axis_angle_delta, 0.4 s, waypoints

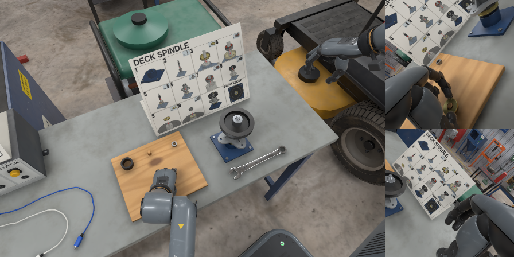R 479 -248 285, 1 0 -100, 98 18 1, 44, tips 17 17 123, 26 77 125, 6 77 125, -13 40 67. L 539 263 23, 3 -2 -100, -82 57 -3, 13, tips 17 -25 108, 26 -65 109, 6 -44 69, -13 -41 61. Base. Camera 280 351 822, 43 -30 -85, -59 -81 -1

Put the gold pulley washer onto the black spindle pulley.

right position: 0.0 0.0 0.0; gripper: 4.3; thumb: 0.0 0.0 0.0; index: 0.0 -0.1 0.0; middle: 0.0 0.0 0.0; ring: 0.0 0.0 0.0
left position: 0.0 0.0 0.8; gripper: 1.0; thumb: 0.1 -0.1 -0.1; index: 0.0 0.5 -0.2; middle: 0.0 0.0 0.0; ring: 0.0 -0.1 0.0
base: 0.0 0.0 0.0
